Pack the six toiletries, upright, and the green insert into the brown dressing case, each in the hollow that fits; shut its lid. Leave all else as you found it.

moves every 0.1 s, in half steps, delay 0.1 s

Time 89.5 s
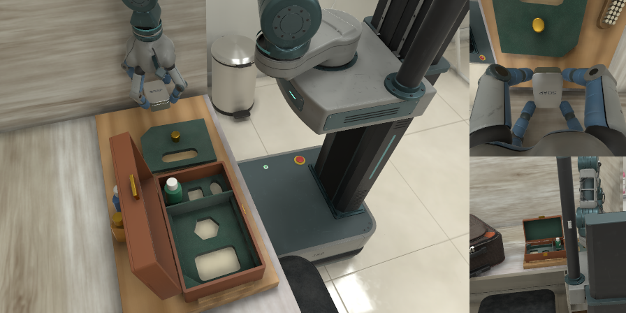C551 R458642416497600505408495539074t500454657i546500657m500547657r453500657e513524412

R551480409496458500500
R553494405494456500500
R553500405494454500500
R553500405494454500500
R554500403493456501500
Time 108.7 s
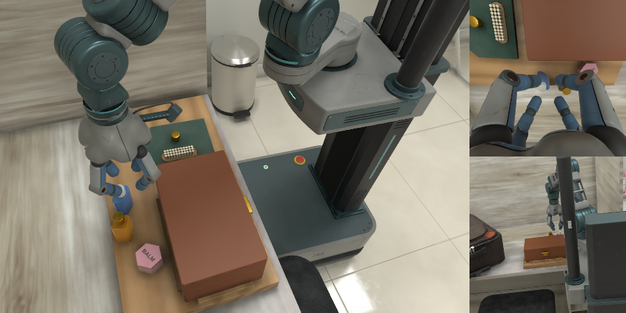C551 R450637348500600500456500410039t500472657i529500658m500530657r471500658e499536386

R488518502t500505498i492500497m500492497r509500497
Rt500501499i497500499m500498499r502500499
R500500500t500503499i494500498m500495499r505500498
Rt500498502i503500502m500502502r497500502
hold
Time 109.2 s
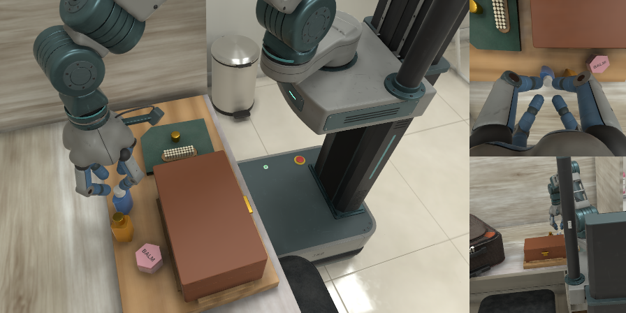C551 R447640349500600500456500410029t500476657i523500656m500524656r477500656e497537386

Rt500498501
R502510501
R502528501i501500500r499500500
R502540501
R502536501
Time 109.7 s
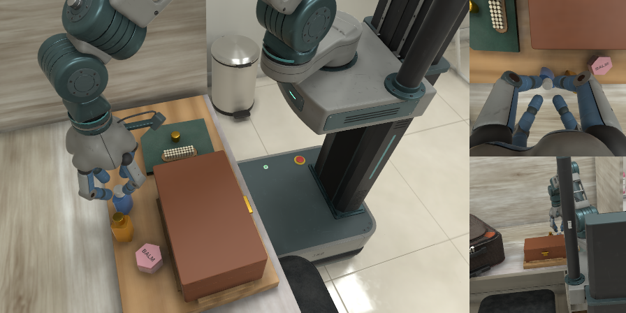C551 R447644349500600500456500410034t500474658i526500658m500526658r474500658e496538385

R500524500t500502499i496500499m500496499r504500499
R500512500t500506498i491500497m500492497r509500497
Rt500505500i495500500m500495500r505500500
R500502500i497500501m500497501r503500501
Rt500503501i498500501m500498501r502500501
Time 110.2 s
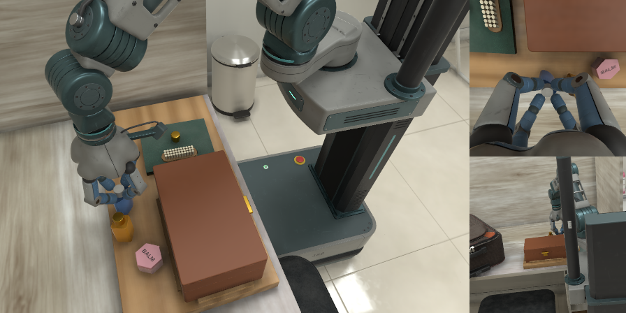C551 R448649349500600500456500410023t500479657i521500657m500521656r480500657e494540383

Rt500504500i496500500m500496500r504500500
Rt500505500i495500500m500495500r505500500
Rt500501500i498500500r502500500
Rt500502499i497500499m500498499r503500499
Rt500505497i492500496m500493496r508500496
Rt500508496i488500494m500489494r512500494
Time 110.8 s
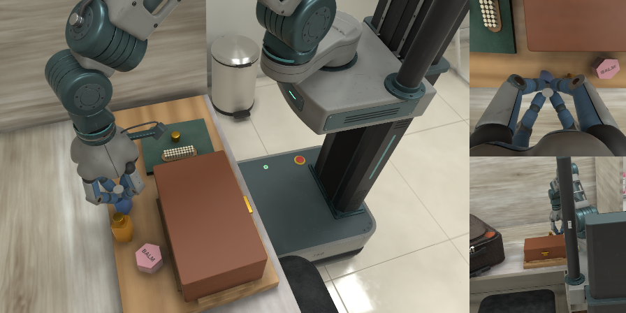C551 R447649349500600500456500410018t500481658i518500658m500518658r482500658e494540383

R500488506500498500500i488500494m500489494r512500494
R500466515500494500500
R502460542500480500500e518472529
R501474576500462500500e514470545
R501490596501452498500
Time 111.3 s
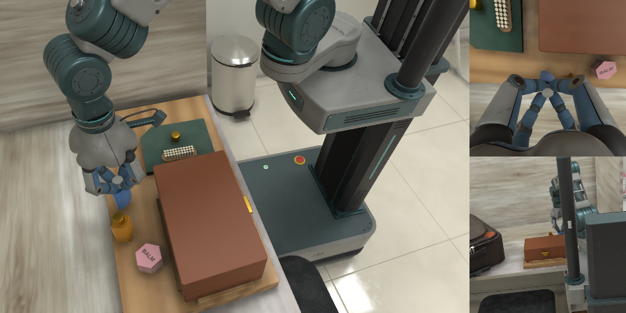C551 R448643355500600500466500406016t500482657i517500657m500517657r483500657e497535390

R501496602501450498500
R502504583503458499500
R501518548503474499500
R501522518
R500512504
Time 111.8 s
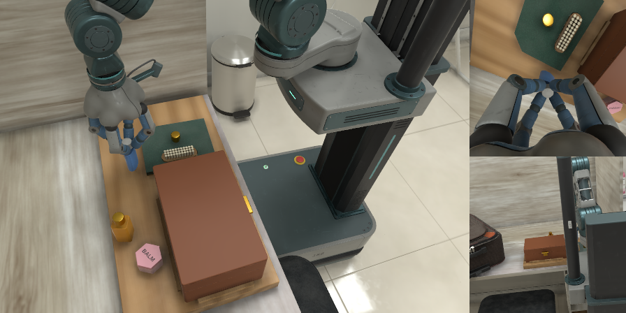C551 R448645375501600501500501400016t500482657i517500657m500517657r483500657e496532399

R499502502500500500500
hold
R500500500
R500502500
R500508500
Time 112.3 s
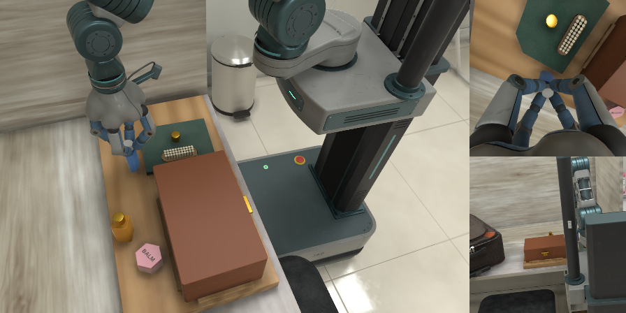C551 R448646375501600501500501400016t500482657i517500657m500517657r483500657e495532399

R500514500
R500514500
R502510501500502500500
hold
R500500500
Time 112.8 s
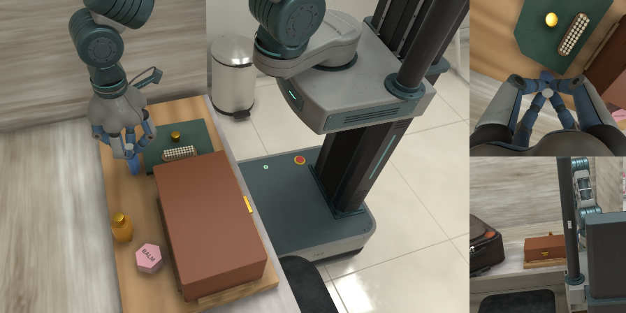C551 R448649375501600501499501400016t500482657i517500657m500517657r483500657e494533398

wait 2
Rt500503498i494500497m500495497r506500497
R500498500t500501500i501500500m500499500r501500500
Rt500498500i502500500m500502500r498500500
Rt500496500i504500500m500504500r496500500
Rt500494500i506500500m500506500r493500500
Rt500494500r494500500
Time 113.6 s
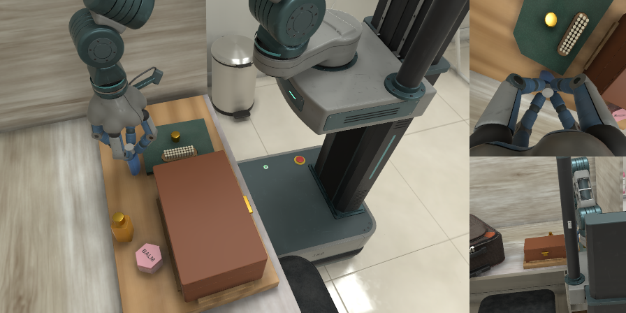C551 R448648375501600501499501400022t500479657i521500657m500520657r480500657e494533398

Rt500497500
Rr499500500
R500496500m500501500
R500480500
R500462496t500499500i502500500m500502500r499500500
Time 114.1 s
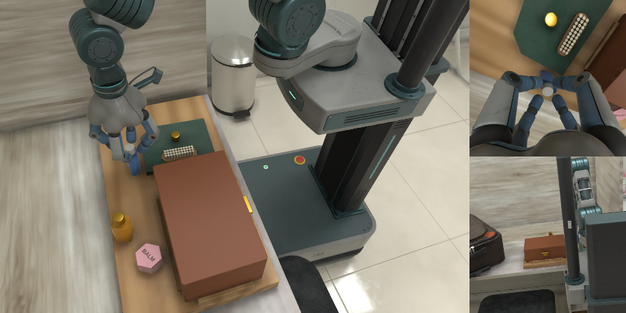C551 R448648375501600501499501400031t500475657i525500658m500525657r475500658e495533399

R502460470500498500500
R503468441500496500500i501500500
R505480415500496500500r499500500
R506486403500496500500
R503490399500496500500
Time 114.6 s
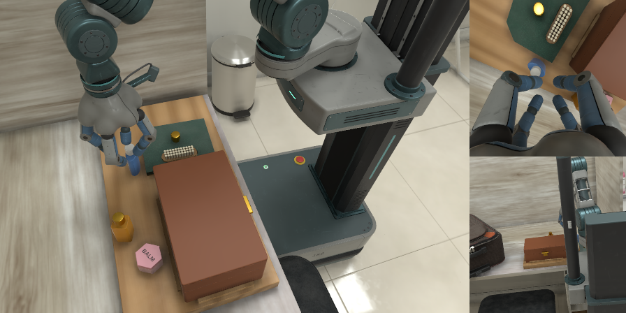C551 R449639361501600501502501400033t500474657i526500658m500526657r474500658e498534392

R503490399497494501500
R504490402497494501500
R505494409
R503510436499498502500
R501522468
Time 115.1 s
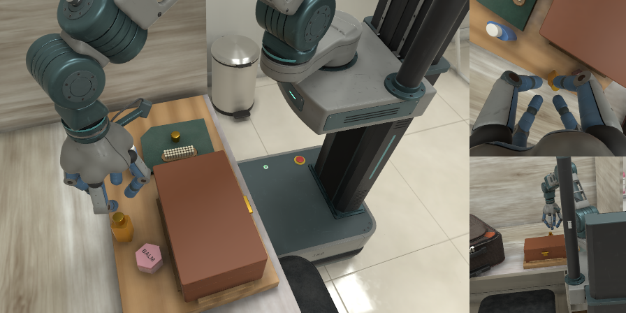C551 R450637336500600501505501400033t500474657i526500658m500526657r474500658e497541379

R499516491
hold
hold
hold
R501520503
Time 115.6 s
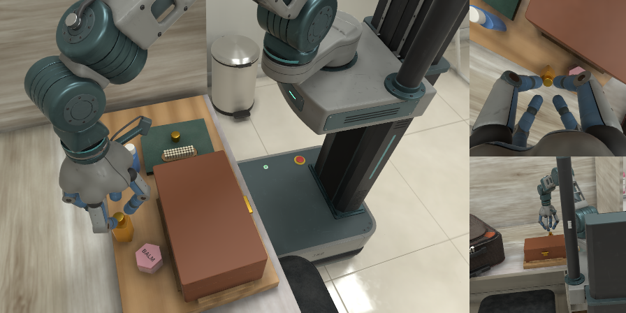C551 R450640333500600500506500400033t500474657i526500658m500526657r474500658e497542378

R503538503
R501540503
R501532503i499500500m500499500r501500500
R502518501t500503499i494500498m500495498r506500498
R500508500t500504500i495500500m500496500r505500500
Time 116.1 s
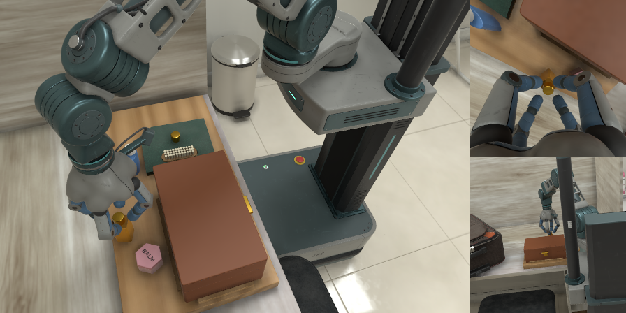C551 R450648334500600500506500400033t500474657i526500658m500526657r474500658e495545376

R500502500i495500500m500496500r505500500
Rt500503501i497500501m500497501r503500501
R500500500t500504500i496500500m500496500r504500500
Rt500505500i495500500m500496500r505500500
Rt500505500i495500500m500495500r505500500
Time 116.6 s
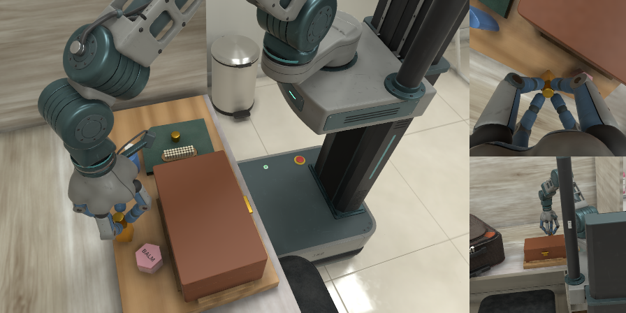C551 R450649334500600500506500400021t500480657i519500658m500520657r481500658e495545376

Rt500505500i500500499r500500499
Rt500502499i496500498m500497499r504500498
Rt500504497i490500495m500492496r510500495
Rt500507495i486500493m500488493r514500493
Ri487500494r513500494
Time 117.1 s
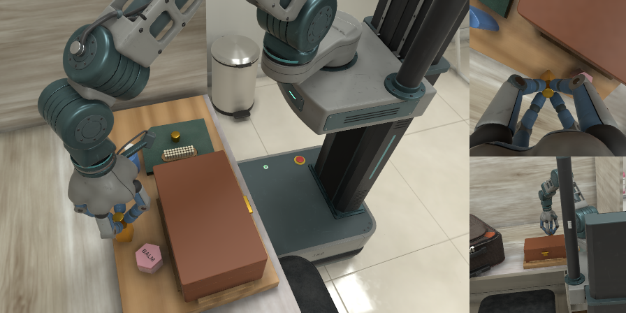C551 R450649334500600500506500400016t500483657i517500657m500518657r483500657e495545376

R499484502
R499456502t500506497
R495434517
R486426544
R476440572
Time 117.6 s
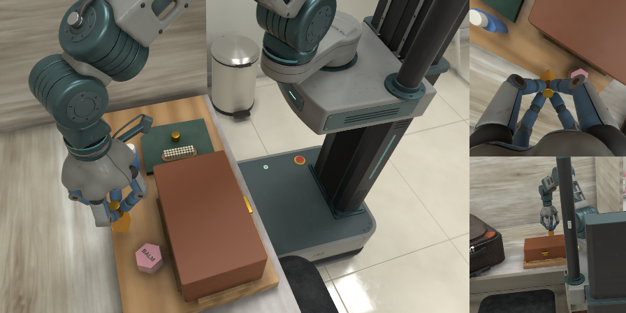C551 R449637338499600500506500400016t500483656i517500657m500518657r483500657e497539381

R470468594
R466490601500498500500e495478554
R465498605e494482552
R467500605500500500500
R467504605
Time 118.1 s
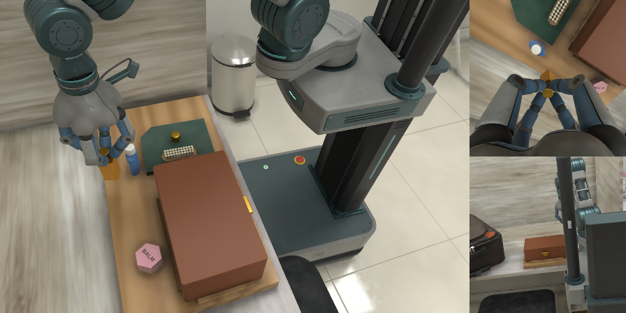C551 R440633365499600499507499400016t500483656i517500657m500518657r483500657e496533397

R469520595
R476544572501500503500
R485558546
R493554521
R500536506
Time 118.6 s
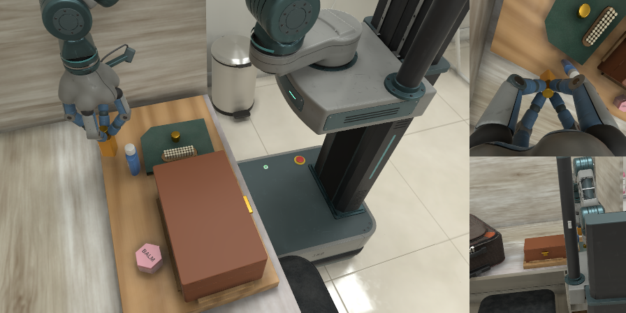C551 R435644381498600499507499400016t500483656i517500657m500518657r483500657e489535403

R500516500
hold
hold
R500504500
R502512501499500497500
R500514500
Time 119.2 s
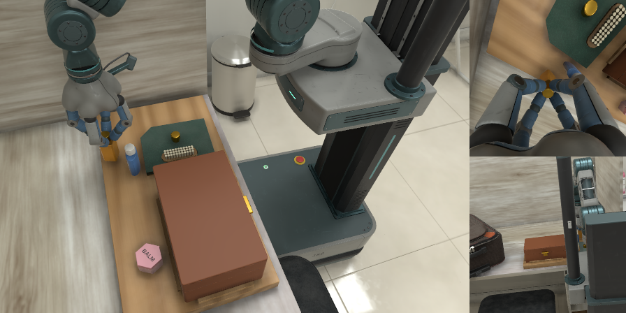C551 R435646381498600500507500400016t500483656i517500657m500518657r483500657e488535403

R499512502
R500508500
hold
hold
hold
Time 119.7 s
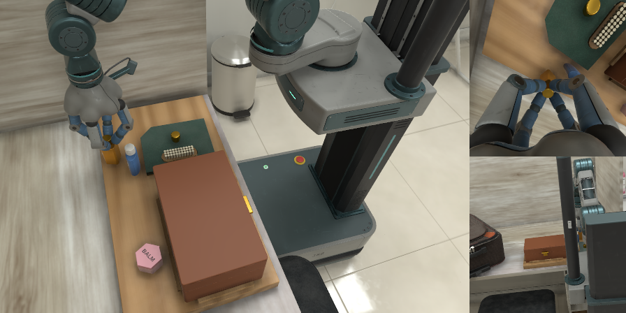C551 R435649382499600499507499400016t500483656i517500657m500518657r483500657e486537403

R500498500t500503499i494500497m500494497r506500497
Rt500499500i499500500m500499500r499500500
R500498500t500498500i502500500m500502500r498500500
R500498500t500496500i504500500m500504500r496500500
Rt500494500i507500500m500506500r494500500
Ri506500500
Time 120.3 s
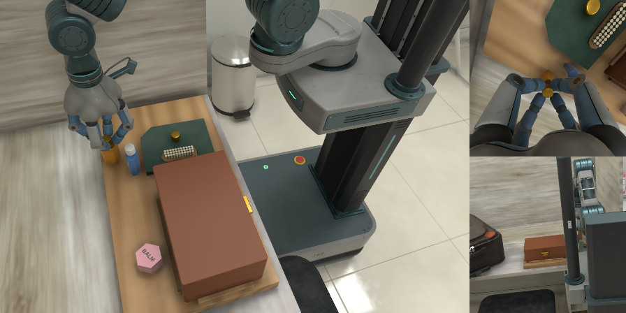C551 R435649381499600499507499400022t500480657i520500657m500521657r480500657e486537403

hold
Ri501500500
R500496500
R500478500
R502462494500502500500t500493501i506500500m500506500r493500500
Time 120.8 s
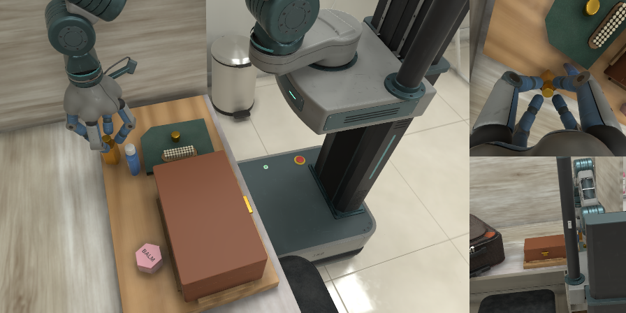C551 R435648381499600499507499400031t500475657i525500658m500525657r475500658e487536403

R514468467501508498500t500481501i518500500m500518500r482500500
R523486434501516498500t500475500i525500500m500525500r475500500
R531502411500520500500
R536510404500522500500
R536512403500524500500
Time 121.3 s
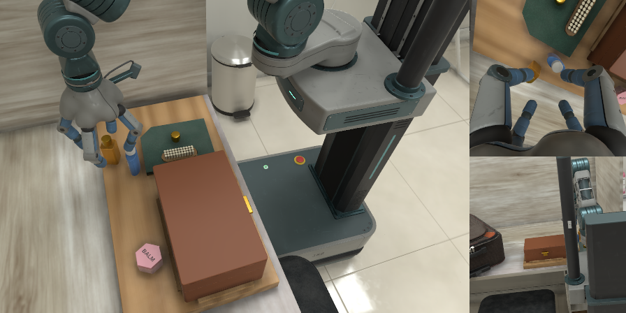C551 R440643367499600499494499400079t500450657i548500658m500548658r452500658e492536394

R535514400500524500500
R535514400500524500500
R536512403500522500500
R536512403500522500500
R536514403498522499500
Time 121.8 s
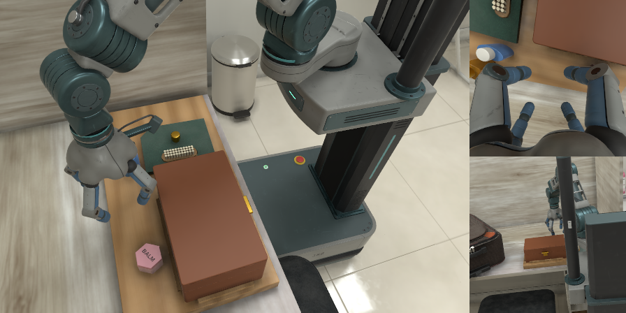C551 R450647340500600501472500404083t500449657i551500658m500551658r449500658e496543377

R534514404498522499500
R531514409500522500500
R524522438499514502500
R512528470497506501500
R501520492
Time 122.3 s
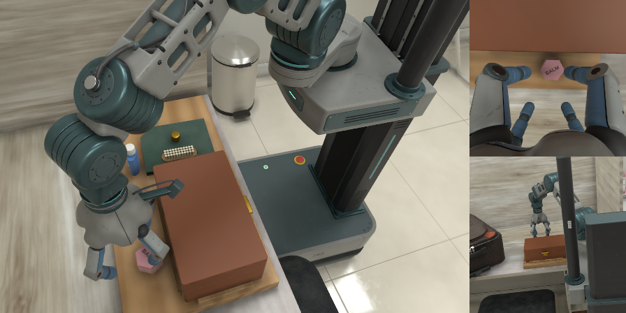C551 R458651319500600501456501410083t500449657i551500658m500551658r449500658e499550366

hold
R500500500500500500500
hold
hold
R501512503
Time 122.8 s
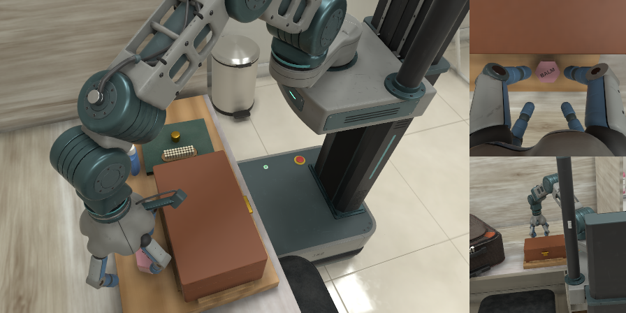C551 R458653318500600500456500410083t500449657i551500658m500551658r449500658e499552365

R500524504
R501532503
R502534501
R502528501
R500522500t500505500i495500500m500495500r505500500
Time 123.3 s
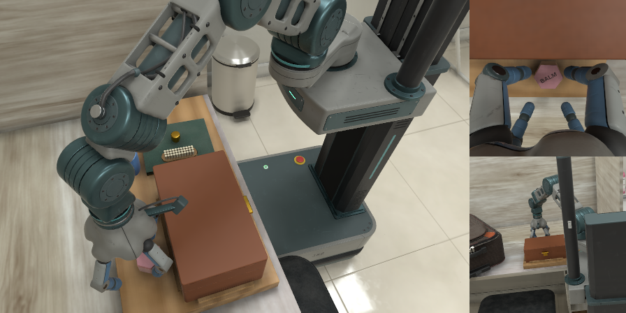C551 R458660319500600500456500410083t500449657i551500658m500551658r449500658e497554364

R499514502
Rt500505500i495500500m500495500r505500500
R500500500t500501500i497500499r503500499
R498500499t500505499i492500498m500492498r508500498
R489500495t500508498i487500497m500487497r513500497
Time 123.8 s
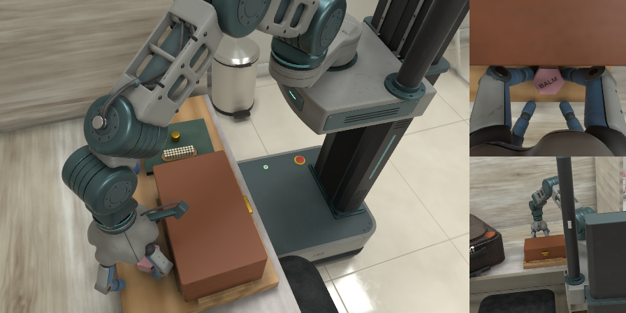C551 R458663319500600500456500410073t500454657i545500657m500546658r455500657e497556363

R479500493t500508498i487500497m500487497r512500497
R475500492t500507499i490500498
R479498493t500503500i497500500m500498500r502500500
R488498497t500499501i502500501m500503501r498500501
R496498498t500496500i505500500m500506501r495500501
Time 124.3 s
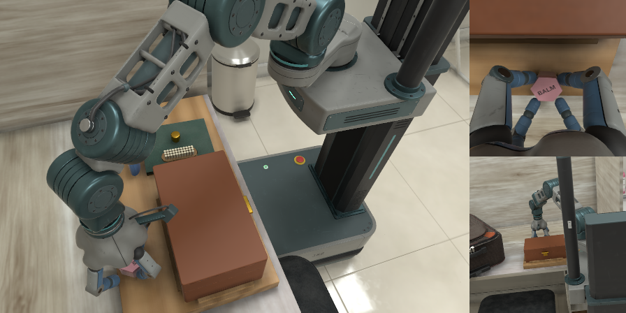C551 R453663317500600500456500410053t500461656i536500656m500533655r467500655e494560363

R509500504t500494500i506500500m500507501r493500501
R521500507t500494500i507500500m500508501r491500501
R525498508i507500501m500509501r491500501
R523496507t500499501i503500501m500505501r495500501
R514498504i502500501m500503501r497500501
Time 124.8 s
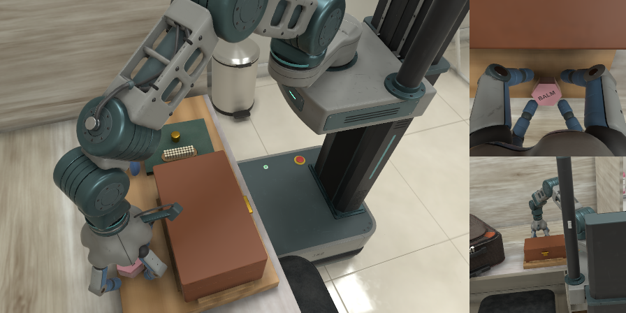C551 R456663318500600500456500410069t500454656i544500656m500542656r457500656e496557363

Rt500504501i497500501m500497501r503500501
R500502500i496500501
Rt500505500i496500500m500496500
R499502502t500505500i495500500m500495500r504500500
Rt500505500i495500500m500495500r504500500
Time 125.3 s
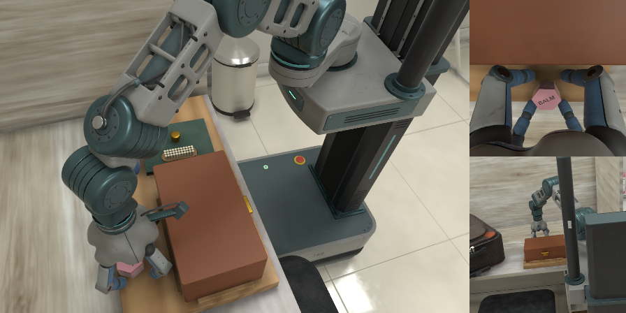C551 R458663318500600500456500410065t500458658i542500658m500542657r458500657e497556363

Rt500505500i495500500m500495500r504500500
Rt500505500i495500500m500495500r504500500
Rt500505500i495500500m500495500r504500500
Rt500505500i495500500m500495500r504500500
Rt500505500i495500500m500501500r499500500
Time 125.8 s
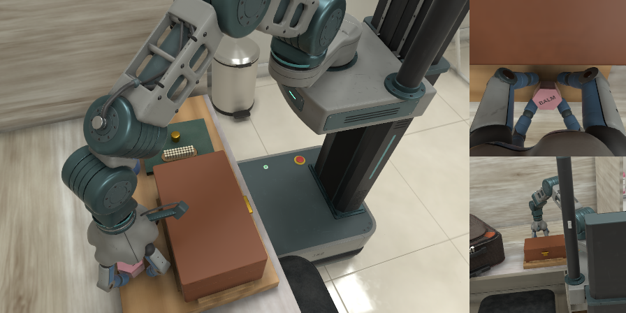C551 R458663319500600500456500410049t500467657i534500657m500535658r463500657e497556363

Rt500505500i495500500m500501500r499500500
Rt500505500i495500500
Rt500505500i495500500
R500494500t500501500i495500500
R500472500t500499500i495500500
